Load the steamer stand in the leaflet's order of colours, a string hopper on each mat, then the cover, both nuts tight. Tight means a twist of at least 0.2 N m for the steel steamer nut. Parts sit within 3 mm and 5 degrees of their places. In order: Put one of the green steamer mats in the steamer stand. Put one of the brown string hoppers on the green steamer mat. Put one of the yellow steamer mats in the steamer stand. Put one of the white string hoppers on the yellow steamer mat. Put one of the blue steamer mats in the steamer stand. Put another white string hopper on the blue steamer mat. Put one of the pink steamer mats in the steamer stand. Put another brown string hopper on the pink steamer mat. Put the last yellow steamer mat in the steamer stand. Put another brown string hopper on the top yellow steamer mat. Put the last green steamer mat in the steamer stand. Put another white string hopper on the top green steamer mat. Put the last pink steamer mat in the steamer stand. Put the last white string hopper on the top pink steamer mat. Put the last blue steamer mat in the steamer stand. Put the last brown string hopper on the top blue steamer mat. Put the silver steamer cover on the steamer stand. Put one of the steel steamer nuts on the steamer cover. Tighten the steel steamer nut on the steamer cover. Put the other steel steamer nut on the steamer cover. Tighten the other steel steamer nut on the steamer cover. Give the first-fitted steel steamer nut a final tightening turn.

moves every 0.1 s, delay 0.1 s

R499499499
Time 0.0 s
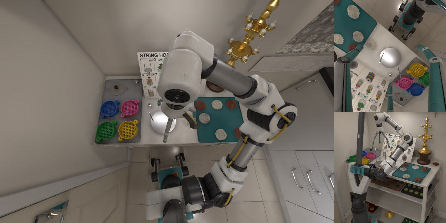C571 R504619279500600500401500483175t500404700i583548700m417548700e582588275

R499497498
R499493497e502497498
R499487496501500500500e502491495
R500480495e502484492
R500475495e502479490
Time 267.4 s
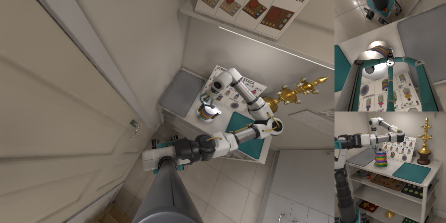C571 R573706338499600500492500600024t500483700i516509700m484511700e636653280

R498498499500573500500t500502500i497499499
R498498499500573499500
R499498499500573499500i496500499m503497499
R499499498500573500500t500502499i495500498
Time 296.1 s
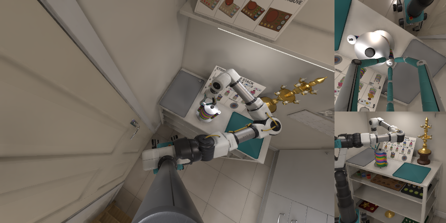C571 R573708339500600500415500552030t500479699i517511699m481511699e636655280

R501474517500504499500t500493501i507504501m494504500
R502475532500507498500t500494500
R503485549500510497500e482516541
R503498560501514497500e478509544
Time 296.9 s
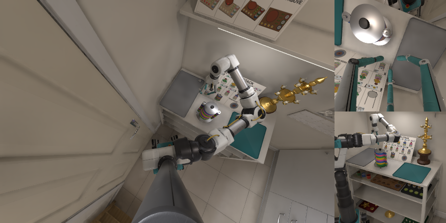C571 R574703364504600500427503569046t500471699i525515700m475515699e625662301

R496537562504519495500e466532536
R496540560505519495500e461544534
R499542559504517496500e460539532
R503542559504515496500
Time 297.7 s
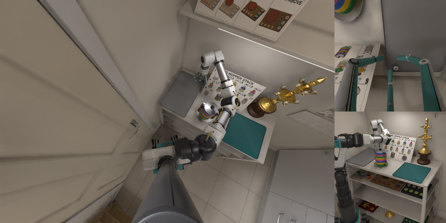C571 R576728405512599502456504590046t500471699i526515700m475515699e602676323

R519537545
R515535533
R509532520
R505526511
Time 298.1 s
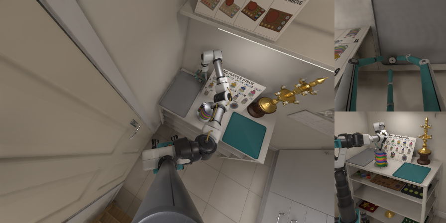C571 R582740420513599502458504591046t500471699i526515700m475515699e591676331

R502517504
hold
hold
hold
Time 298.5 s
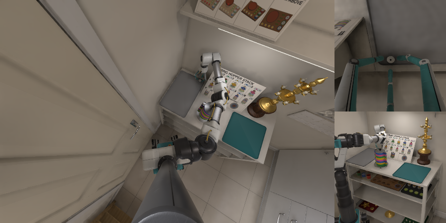C571 R584747424513599503457503590046t500471699i526515700m475515699e588677332

hold
R499499498
R499500498
R499502498
R499504498
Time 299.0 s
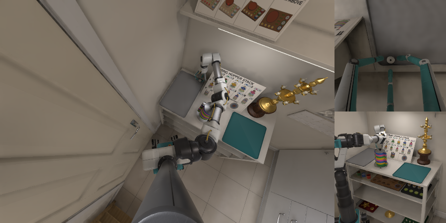C571 R584748424513599503457503590046t500471699i526515700m475515699e589677332

R499505498
R499505498
R499504498
R499504498
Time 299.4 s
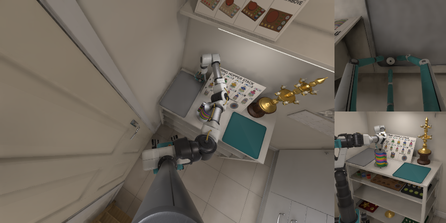C571 R584750424513599503457503590046t500471699i526515700m475515699e589678332

R499505498
R499505498
R499504498
R499502498
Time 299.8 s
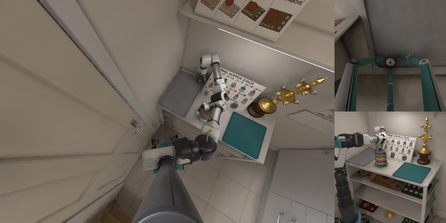C571 R584752424513599503457503590046t500471699i526515700m475515699e588679332

hold
Rt500501500i499499500m501499500
Rt500506500i494496500m505496500
Rt500512500i489494500m510494500
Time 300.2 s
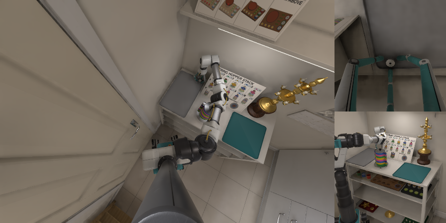C571 R584753423513599503457503590046t500471699i525515700m475515699e588679332

Rt500501500i498499500m501499500
Rt500501499i496498498m507496498
Rt500505497i491495495m512493495
Rt500513495i483490493m519489492
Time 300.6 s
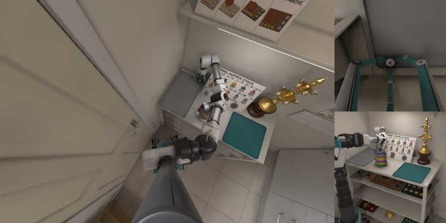C571 R584753423513599503457503590034t500477699i519511699m478512700e588679332

Rt500509497i488493496m516491494
Rt500508499i491495498m510494498
Rm509495498
hold
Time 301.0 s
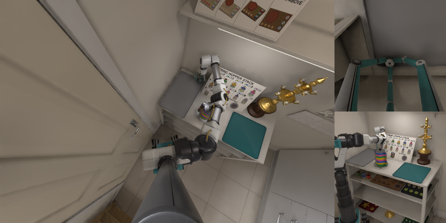C571 R584753423513599503457503590022t500481697i513508697m485509697e588679332

Rm510494497
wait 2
R496492498e500503502
R491484496
R479476492
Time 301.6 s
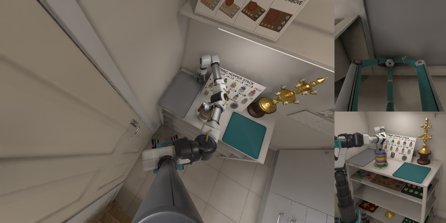C571 R583752423513599503457503590022t500482698i513508698m485509698e588679332

R469470486500498500500
R471467475499494500500
R481467463499490501500i490494497
R497468451498485501500i489493496m511493496
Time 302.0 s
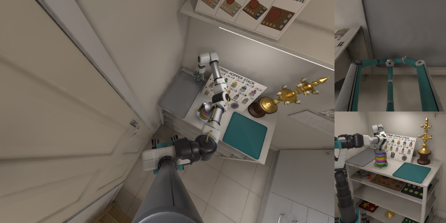C571 R576743419513599504455502589022t500482698i513508698m485509698e591678330

R509468443498480502500t500510497i487492495m513492495
R516467438497477502500t500512496i486491494m515491494
R518466436497476502500i485490494m516491494
R519466435497476501500t500512496i485490493
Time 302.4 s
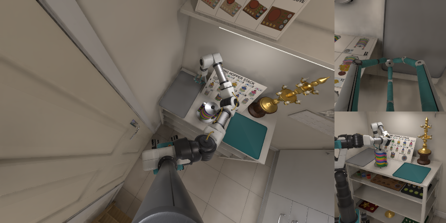C571 R577733403511599505439503579021t500482698i513508698m485509698e606678320

R518467435497476501500
R518467435497476502500
R518467435497476502500
R519466436498476502500
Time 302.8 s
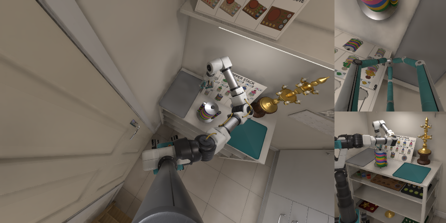C571 R582723383509599506420504560021t500482698i513508697m485509698e621672305

R518466436498476501500
R518466436498476501500
R518467435498476501500
R518467435499476501500
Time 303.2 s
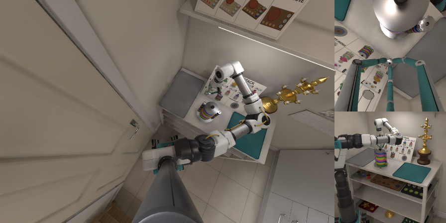C571 R588712363506600507407503537021t500482698i513508697m485509698e632661287

R518468435499476501500
R518470434499475501500e505429415
R518475435499476502500e497437412
R517483437500477502500e490451414
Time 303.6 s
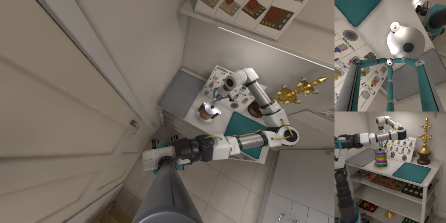C571 R595703343504600507401503510021t500482698i512508697m485509698e638640262

R516492442500479502500
R511503455500484501500t500510497i488492495m513492496
R507510471500489501500t500507498i492493497m509494497
R503510485
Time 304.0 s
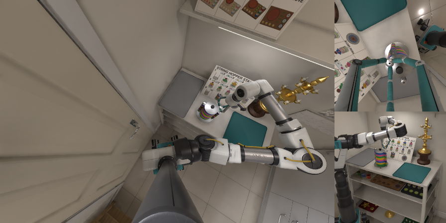C571 R600699325501600508401502486021t500482698i513508697m485509698e635626237

R501505494499497500500m510494497
hold
hold
hold
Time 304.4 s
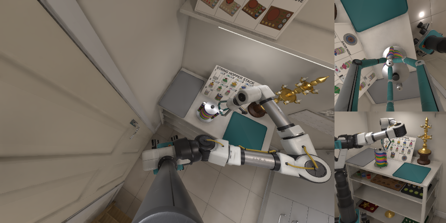C571 R601702321500600508402501481022t500482698i513507698m484509699e634625233

hold
hold
R499500500
hold
hold
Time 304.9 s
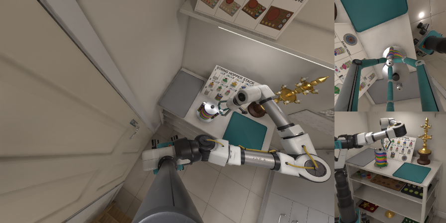C571 R601702321500600507402501481022t500482698i513507698m484509699e634625233

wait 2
R498500500
R497501500i490494496
R496503499
R497504499
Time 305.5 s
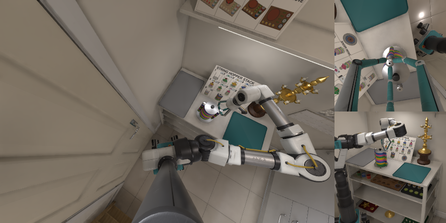C571 R601703321500600507402501481022t500482698i513508698m484509699e634625233

R498505499
R498505500
R498505500
R498505500
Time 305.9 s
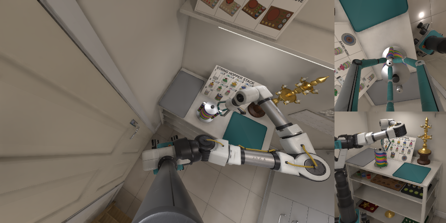C571 R601705321500600507402501481022t500482698i513508697m484509699e634625233

R499505500
R499505500
R499504500
R499498500t501509497i487492495m510494496
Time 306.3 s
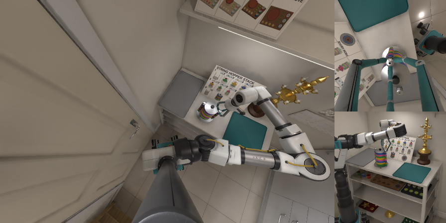C571 R601706321500600507402501481021t500482698i514508698m485508698e634625234

hold
Ri488492495
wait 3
Rt500504499i494496498m505497498
Rt500499500i499500500m500500501
R499498501499500500500i501500500m499500500
R499498501497500500500t500499500i501500500m499500500
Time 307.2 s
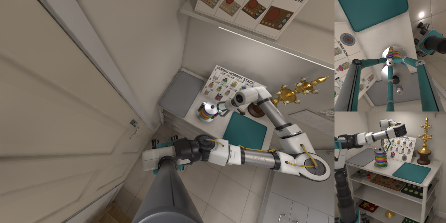C571 R601706321500600507402501481023t500481698i514508698m485509699e634625233

R499499502495500500500
R500499502494500500500
R499499501495500500500t500501500
R499499500i498499499
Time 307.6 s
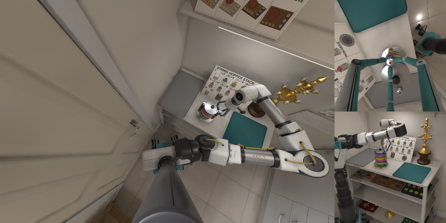C571 R601706321500600503402500481026t500480698i516509698m484509699e635626237

hold
hold
Ri497498499
hold
R499498500500496500500
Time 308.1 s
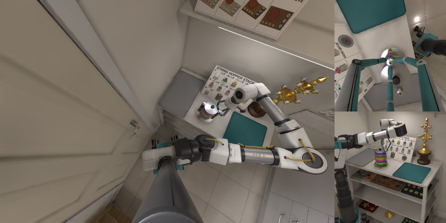C571 R601706321500600500402500481025t500481698i516509698m484509699e635626239

R499498500500477500500
R499498500500455500500
R499499500500438500500i497497499e503510500
R499499500500430499500
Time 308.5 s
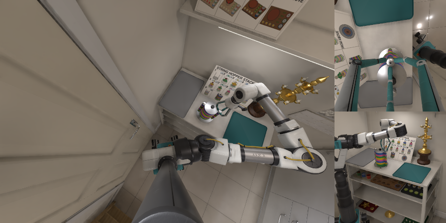C571 R601706321500600500412500453025t500481698i515511698m484509699e636627239

R500499500500427499500
R500499500500426500500i497494498e503511498
R499499500500426500500i497495498
R499499500500426500500i497495498
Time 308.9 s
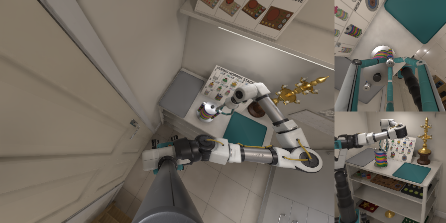C571 R601706321500600500473500404025t500481698i515510698m483509699e637630240

R498499500500426500500
R498499499500426500500e502509499
R498499499500426500500m502501499
R498499500500426500500
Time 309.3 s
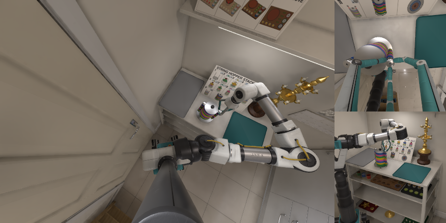C571 R601706321500600500552500415025t500481698i515509697m483509699e637633240

R498499500500425500500m501500500
R498498499500425500500i497498500e501507498
R498498499500426500500
R498499499500426500500
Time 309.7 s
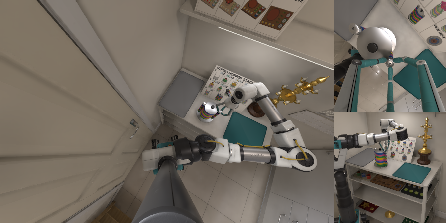C571 R601706321500600500598500481024t500481698i515508697m483510699e638635240

R498499499500426500500
R499499499500426500500e501507498
R499498499500426500500i498498499
R498498499500426500500t500501499
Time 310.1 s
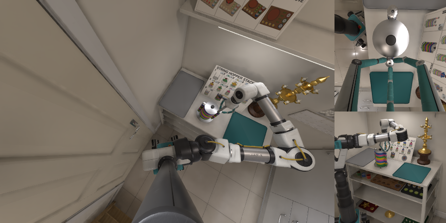C571 R601706321500600500580500560024t500480698i514509698m484510699e638637240

R499499498500426500500
R499499499500429500500t500502499e501506498
R499499499500448500500t500502500
Ri499496499
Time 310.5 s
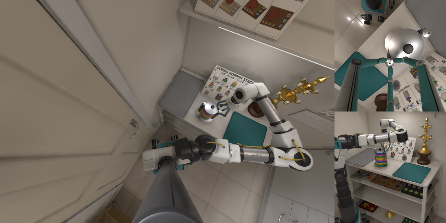C571 R601706321500600500513500599024t500481697i514509698m484510699e638639240

hold
Rt500497502i503501502m501499501
Rt500500501i499500501m502498500
Rt500506498i492497498m509495497
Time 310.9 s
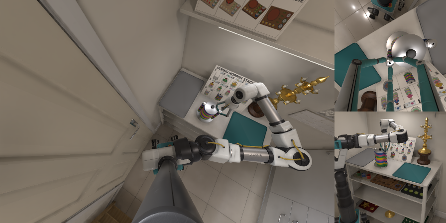C571 R601706321500600500496500600026t500479699i516508699m484509699e639640241

Rt500513496i484492495m515491494
Rt500508498i489494497m511494497
Rm510494497
R499499499500503500500
R499499499500522500500
R499499499500544500500i489495496
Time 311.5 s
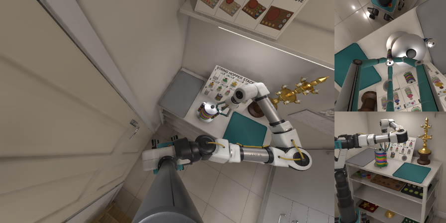C571 R601706321500600500498500600022t500481699i515507699m486508699e639640241

R499499499500562500500
R499499499500570500500e499496497
R499499499500572500500
R499499499500573500500t500507498i488496496m510492496
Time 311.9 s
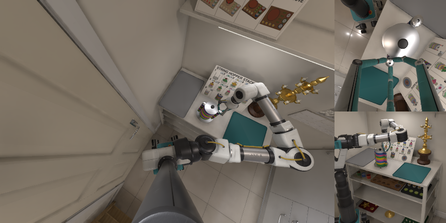C571 R601706321500600500560500580021t500482698i515506699m486509699e638638240

R498499499500573500500
R498499499500573500500t500508498i487496496m511491496e499495497
R498499499500573500500t500509497i485496495m513490494
R498499500500573500500t500508498i487496496m512491495
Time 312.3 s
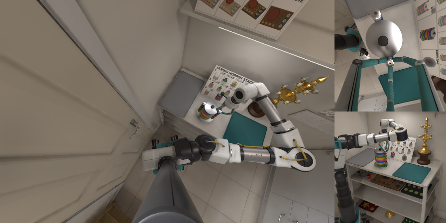C571 R601706321500600500599500512021t500482698i514507698m486509699e638636240

R498499500500573500500t500506499i489497497m510491496
R498498500500573500500t500506498i488496496m511491495e499495497
R498499500500573500500t500507498i486495495m513489495
R498499500500573500500t500509497i484494494m515488494
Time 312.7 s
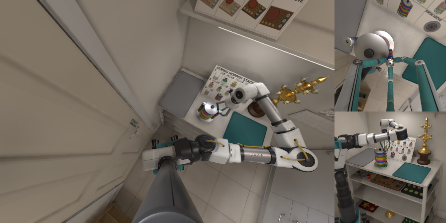C571 R601706321500600500583500444021t500482698i514507699m486509699e637634240

R498498500500574500500i483494494m516488493
R498498500500574499500e499492496
R498498500500574499500
R498498500500573500500
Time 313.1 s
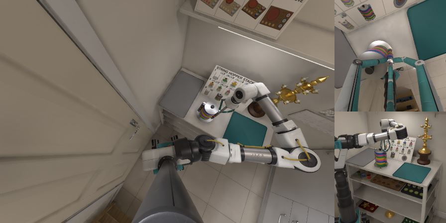C571 R601706321500600500505500400021t500483698i514507698m486509699e637632240

R498498500501573500500e497492498
R498498500501573500500
R498498501500573500500
R499498501500573500500e497491499
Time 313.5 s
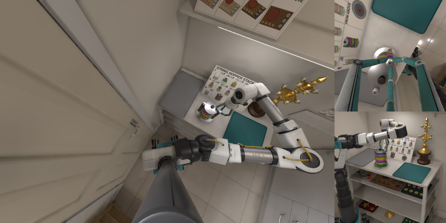C571 R601706321500600500431500428021t500483698i514507698m486509699e636629239

R499498501500573500500
R499498501500573500500
R499498501500574500500e497489499
R499498501500574499500i482495493
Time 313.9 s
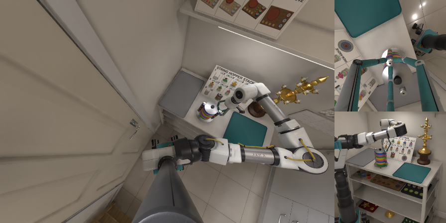C571 R601706321500600500400500501021t500483698i514507698m486509699e635625239

R499498501500574499500
R499498500500569499500
R500498500501550500500e496491497
R500498500501529500500
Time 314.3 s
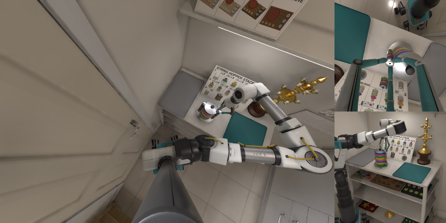C571 R601706321500600499431501572021t500482698i514507698m486509699e634621240

R500498500
hold
hold
hold
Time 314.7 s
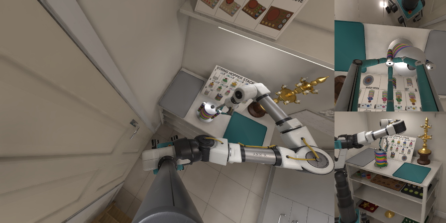C571 R601706321500600500444500583021t500482698i514507698m486509699e634620239

hold
Rt500505499i491498497m508494497
Rt500499500i499500500m500500501
Ri501500500m499500500
Rt500499500i501501500m499501500
R500499500t500499500m499501500
Rm499501500
R499499499500487500500
R499499499500466500500
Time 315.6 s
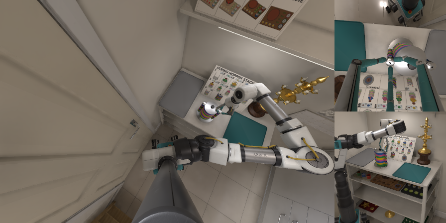C571 R601706321500600500444500583026t500479699i517508699m484510699e634620239

R499499499500446500500t500501500i498500499
R499499499500434500500e504515501
R499499499500429500500
R499499499500428500500
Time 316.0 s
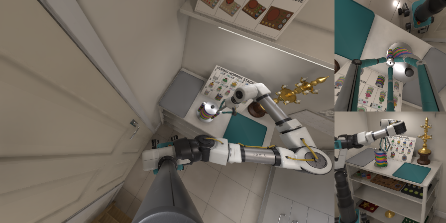C571 R601706321500600500412500548026t500480699i516510699m484510699e635623239

R499499499500427499500
R498499500500427499500i498498499e504513500
R498499500500427500500
R499499500500427500500
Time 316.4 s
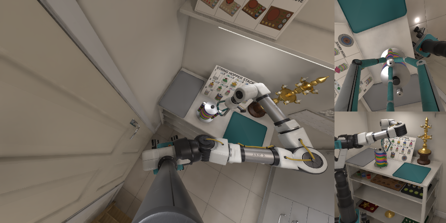C571 R601706321500600500405500469026t500480699i516510698m484510699e636627239

R500499499500427500500i498496500
R499498499500427500500i498497500e503510498
R498498499500427500500
R498499500500427500500
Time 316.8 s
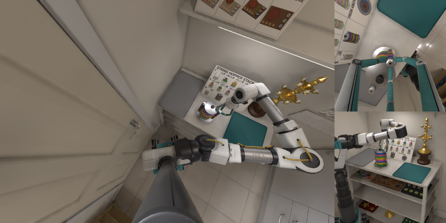C571 R601706321500600500457500409026t500480699i516508699m483511699e637630239

R499499500500427500500
R499499500500427500500e502509499
R499498499501427500500
R498499499501427500500i499498499
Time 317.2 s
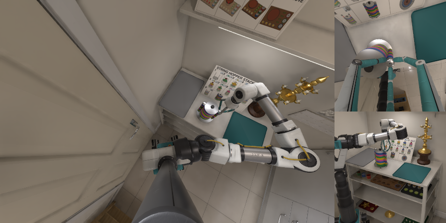C571 R601706321500600500527500404026t500480699i516508699m483511699e637633240

R498499499500427500500i499499499
R498499499500427500500i499500499m501499499e502509499
R499499500500427500500
R499499500500427500500
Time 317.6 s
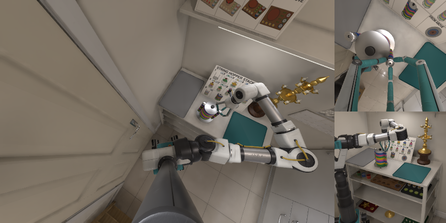C571 R601706321500600500589500454026t500480699i516508698m483510699e638635240

R499498499500427500500
R498498499500427500500i501500500m501500500
R498498499500427500500i501500501e501506499
R498499499500427500500
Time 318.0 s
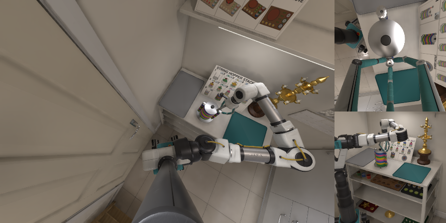C571 R601706321500600500591500542025t500480699i516508698m484510698e638637240

R499499499500427500500
R499499500500427500500
R499499499500439500500e500505500
R499499499500461500500
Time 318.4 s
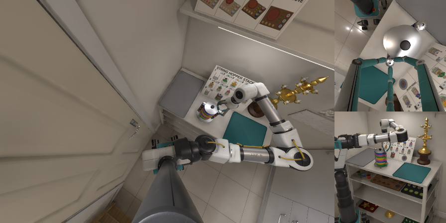C571 R601706321500600500531500595026t500480699i517508699m484510699e638639240

R499499499500481500500
Rt500501499
Rt500503501i497500501m502498501
hold
